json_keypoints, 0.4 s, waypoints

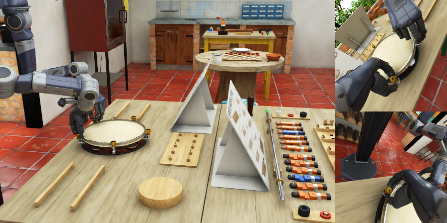R 478 -94 71, 0 0 -100, -73 68 0, 26, tips 14 26 124, 24 67 126, 7 67 125, -10 42 64, -21 39 59. L 477 85 71, -1 0 -100, -86 51 1, 26, tips 15 -27 124, 23 -67 125, 7 -67 126, -10 -40 66, -22 -40 59. Base. Camera 1114 -1414 654, -18 93 -33, 98 19 -1
{"right": {"points": [477.7, -94.1, 190.7, 494.8, -109.8, 70.7, 460.9, -78.6, 70.7], "thumb": [14.4, 26.1, 124.0], "index": [23.6, 67.1, 125.5], "middle": [6.6, 67.3, 125.0], "ring": [-9.9, 41.6, 63.8], "little": [-21.4, 39.0, 59.0]}, "left": {"points": [478.1, 85.4, 190.9, 457.3, 96.5, 71.1, 496.6, 73.3, 70.8], "thumb": [15.1, -26.5, 124.3], "index": [23.4, -67.1, 125.4], "middle": [6.5, -67.2, 125.6], "ring": [-9.9, -40.3, 65.7], "little": [-21.6, -39.5, 59.3]}, "base": [0.0, 0.0, 0.000]}

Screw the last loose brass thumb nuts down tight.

{"right": {"points": [478.1, -93.0, 191.1, 500.7, -92.7, 71.0, 454.5, -93.7, 71.2], "thumb": [14.5, 25.9, 124.0], "index": [23.6, 66.4, 125.0], "middle": [6.6, 67.4, 125.0], "ring": [-9.9, 40.6, 65.3], "little": [-21.3, 39.0, 59.8]}, "left": {"points": [478.2, 83.8, 190.4, 455.0, 78.3, 70.6, 499.3, 88.8, 70.2], "thumb": [14.9, -26.7, 124.3], "index": [23.4, -67.2, 125.4], "middle": [6.6, -66.8, 125.6], "ring": [-10.0, -39.8, 64.9], "little": [-21.4, -39.5, 59.3]}, "base": [-0.1, 0.0, 0.000]}
